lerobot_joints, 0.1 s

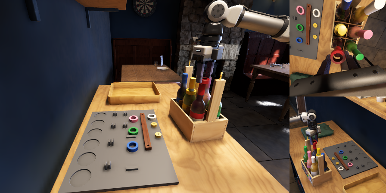R joints 107 105 -79 82 104 -103 45, 486 -499 268, -1 0 -100, -91 -40 1, 43. Torso joints 682. Base. Camera 809 -4 427, -17 -90 -40, -98 18 2
{"j1.pos": 106.6, "j2.pos": 105.5, "j3.pos": -79.0, "j4.pos": 82.3, "j5.pos": 104.1, "j6.pos": -103.1, "j7.pos": 44.9, "grip.pos": 39, "t1.pos": 681.8, "forward.pos": 0.0, "left.pos": 0.0, "turn_left.pos": 0.0}

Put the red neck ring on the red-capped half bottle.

{"j1.pos": 106.6, "j2.pos": 105.1, "j3.pos": -79.2, "j4.pos": 82.5, "j5.pos": 103.7, "j6.pos": -102.8, "j7.pos": 44.9, "grip.pos": 32, "t1.pos": 681.8, "forward.pos": 0.0, "left.pos": -0.1, "turn_left.pos": 0.0}
